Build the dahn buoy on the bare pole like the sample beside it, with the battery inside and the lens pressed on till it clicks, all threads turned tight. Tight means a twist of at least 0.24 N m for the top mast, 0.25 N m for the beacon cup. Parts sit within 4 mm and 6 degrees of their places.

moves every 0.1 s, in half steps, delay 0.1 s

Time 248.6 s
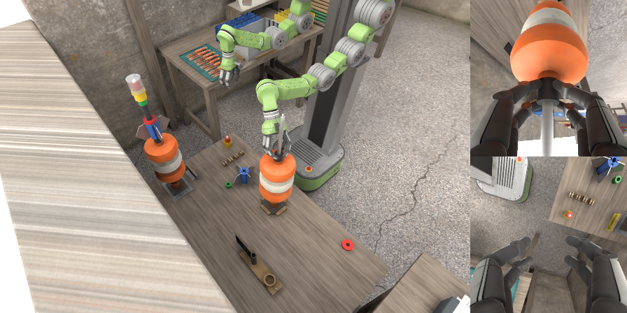C550 R480712555500600500446500416054t518465646i518535647m482534647r482465646e541675595 L531710424511582443598501519016t520513644i518481647m482483646r482515646e585678504

L509500501497564497500
L509500501497566499500
L509500501497566499500e547538506
L508500499497566497500i500552459
L506500498495566498500
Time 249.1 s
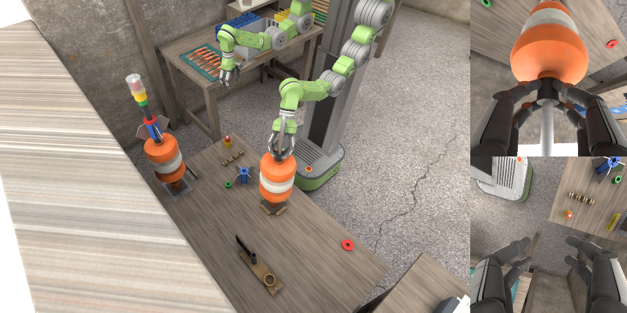C550 R480712555500600500446500416054t518465646i518535647m482534647r482465646e541676595 L532710424477582448592501461016t520513644i518481647m482484646r482515646e598687506

L506502498496566500500i500551460
L508502497496566501500
L508502497496566501500
L505502496496566501500i501552459m501548462r501453463
L505502496498566501500t497467479i501553456m501548462r501453463
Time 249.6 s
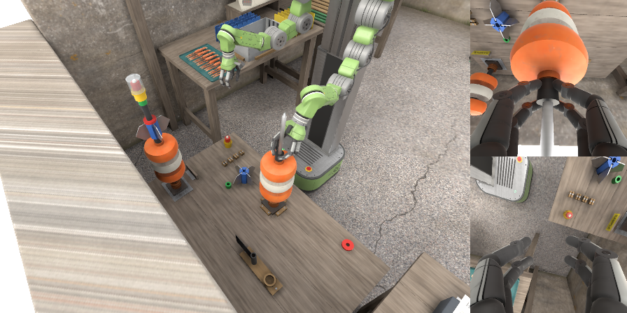C550 R480712555500600500446500416054t518465646i518535647m482534647r482465646e541676595 L532709424453582466559501419016t520513644i518481647m482484646r482515645e604688502

L504502494498566501500i501553456m501549461r501452462
L504502494497568503500
L504502494498566505500i501553457m501549461r501453462
L503502497500560504500
L503502497499552503500
